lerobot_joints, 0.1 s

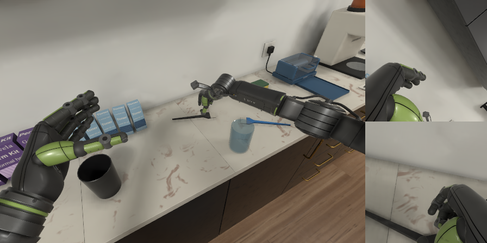R joints 76 5 -61 31 -139 55 -125, 755 -103 41, 11 26 -96, 93 -37 1, 22, tips 16 21 107, 17 73 107, 6 44 75, -10 40 66, -22 39 60. L joints 11 67 16 120 111 -29 62, 455 261 382, 22 -97 6, -96 -23 -14, 96, tips 15 12 123, 21 -106 124, 4 -106 125, -13 -107 122, -28 -104 102. Torso joints 416. Camera 193 231 559, 68 -29 -67, -45 -89 -7
{"right_j1.pos": 76.1, "right_j2.pos": 4.8, "right_j3.pos": -61.4, "right_j4.pos": 31.2, "right_j5.pos": -138.9, "right_j6.pos": 54.6, "right_j7.pos": -124.7, "right_grip.pos": 23, "right_thumb_x.pos": 16.3, "right_thumb_y.pos": 21.0, "right_thumb_z.pos": 106.6, "right_index_x.pos": 16.9, "right_index_y.pos": 72.7, "right_index_z.pos": 107.2, "right_middle_x.pos": 6.1, "right_middle_y.pos": 43.6, "right_middle_z.pos": 74.8, "right_ring_x.pos": -10.1, "right_ring_y.pos": 40.2, "right_ring_z.pos": 66.4, "right_little_x.pos": -21.6, "right_little_y.pos": 38.9, "right_little_z.pos": 59.8, "left_j1.pos": 11.1, "left_j2.pos": 67.1, "left_j3.pos": 15.6, "left_j4.pos": 119.7, "left_j5.pos": 110.5, "left_j6.pos": -29.5, "left_j7.pos": 61.7, "left_grip.pos": 100, "left_thumb_x.pos": 15.0, "left_thumb_y.pos": 12.0, "left_thumb_z.pos": 123.1, "left_index_x.pos": 21.1, "left_index_y.pos": -105.6, "left_index_z.pos": 124.2, "left_middle_x.pos": 3.9, "left_middle_y.pos": -106.2, "left_middle_z.pos": 125.3, "left_ring_x.pos": -12.6, "left_ring_y.pos": -106.9, "left_ring_z.pos": 121.5, "left_little_x.pos": -28.2, "left_little_y.pos": -104.4, "left_little_z.pos": 102.2, "t1.pos": 415.9}

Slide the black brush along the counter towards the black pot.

{"right_j1.pos": 75.7, "right_j2.pos": 4.2, "right_j3.pos": -61.7, "right_j4.pos": 30.1, "right_j5.pos": -139.2, "right_j6.pos": 53.6, "right_j7.pos": -124.3, "right_grip.pos": 23, "right_thumb_x.pos": 16.3, "right_thumb_y.pos": 21.2, "right_thumb_z.pos": 107.0, "right_index_x.pos": 16.9, "right_index_y.pos": 72.8, "right_index_z.pos": 107.2, "right_middle_x.pos": 6.1, "right_middle_y.pos": 43.7, "right_middle_z.pos": 74.9, "right_ring_x.pos": -10.1, "right_ring_y.pos": 40.3, "right_ring_z.pos": 66.5, "right_little_x.pos": -21.3, "right_little_y.pos": 38.9, "right_little_z.pos": 59.9, "left_j1.pos": 11.0, "left_j2.pos": 67.1, "left_j3.pos": 15.6, "left_j4.pos": 119.7, "left_j5.pos": 110.5, "left_j6.pos": -29.5, "left_j7.pos": 61.7, "left_grip.pos": 100, "left_thumb_x.pos": 15.0, "left_thumb_y.pos": 12.0, "left_thumb_z.pos": 123.1, "left_index_x.pos": 21.1, "left_index_y.pos": -105.6, "left_index_z.pos": 124.2, "left_middle_x.pos": 3.9, "left_middle_y.pos": -106.2, "left_middle_z.pos": 125.3, "left_ring_x.pos": -12.6, "left_ring_y.pos": -106.9, "left_ring_z.pos": 121.5, "left_little_x.pos": -28.2, "left_little_y.pos": -104.4, "left_little_z.pos": 102.2, "t1.pos": 415.9}
